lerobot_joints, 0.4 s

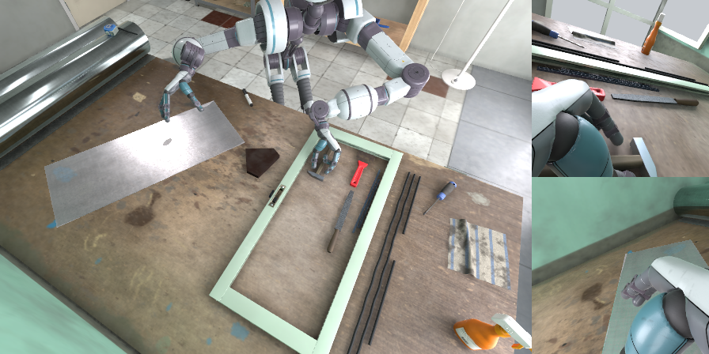R joints -17 49 77 137 47 -73 102, 461 -669 193, 75 11 -65, 14 -99 0, 119, tips 21 -14 152, 30 130 154, 6 130 155. L joints 115 20 -99 112 -164 88 -17, 768 -148 20, 55 -56 -62, -71 -70 0, 23, tips 21 -28 153, 23 -88 155, 8 -54 93. Torso joints 307. Camera 1395 -576 1018, -54 15 -83, 27 96 0
{"right_j1.pos": -16.8, "right_j2.pos": 49.4, "right_j3.pos": 76.8, "right_j4.pos": 136.8, "right_j5.pos": 46.6, "right_j6.pos": -73.5, "right_j7.pos": 102.4, "right_grip.pos": 100, "right_thumb_x.pos": 21.3, "right_thumb_y.pos": -13.5, "right_thumb_z.pos": 151.9, "right_index_x.pos": 30.0, "right_index_y.pos": 129.5, "right_index_z.pos": 153.6, "right_middle_x.pos": 5.7, "right_middle_y.pos": 130.2, "right_middle_z.pos": 154.5, "left_j1.pos": 115.4, "left_j2.pos": 19.9, "left_j3.pos": -99.4, "left_j4.pos": 112.1, "left_j5.pos": -163.6, "left_j6.pos": 88.0, "left_j7.pos": -17.3, "left_grip.pos": 19, "left_thumb_x.pos": 21.4, "left_thumb_y.pos": -28.0, "left_thumb_z.pos": 153.3, "left_index_x.pos": 22.6, "left_index_y.pos": -88.2, "left_index_z.pos": 155.1, "left_middle_x.pos": 8.3, "left_middle_y.pos": -54.3, "left_middle_z.pos": 92.8, "t1.pos": 306.8}

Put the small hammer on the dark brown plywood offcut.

{"right_j1.pos": -16.8, "right_j2.pos": 49.3, "right_j3.pos": 76.7, "right_j4.pos": 136.8, "right_j5.pos": 46.5, "right_j6.pos": -73.4, "right_j7.pos": 102.4, "right_grip.pos": 100, "right_thumb_x.pos": 21.2, "right_thumb_y.pos": -13.5, "right_thumb_z.pos": 151.9, "right_index_x.pos": 30.0, "right_index_y.pos": 129.5, "right_index_z.pos": 153.6, "right_middle_x.pos": 5.7, "right_middle_y.pos": 130.2, "right_middle_z.pos": 154.5, "left_j1.pos": 116.0, "left_j2.pos": 19.7, "left_j3.pos": -100.3, "left_j4.pos": 112.0, "left_j5.pos": -163.3, "left_j6.pos": 87.7, "left_j7.pos": -16.5, "left_grip.pos": 19, "left_thumb_x.pos": 21.2, "left_thumb_y.pos": -28.0, "left_thumb_z.pos": 153.3, "left_index_x.pos": 22.5, "left_index_y.pos": -88.3, "left_index_z.pos": 155.1, "left_middle_x.pos": 8.2, "left_middle_y.pos": -54.3, "left_middle_z.pos": 92.9, "t1.pos": 307.5}
